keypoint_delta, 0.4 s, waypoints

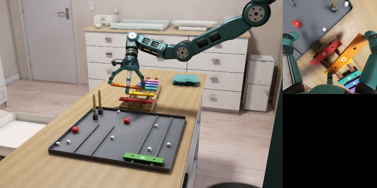R -72 472 1326, -16 98 -13, -6 12 99, 148, tips 0 -93 145, 86 50 143, -86 50 142. Base. Camera 1366, 0 35 93, 100 0 0

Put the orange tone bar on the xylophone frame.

R532521503476488491576513478t500500500i491494505m508495505 B500500500
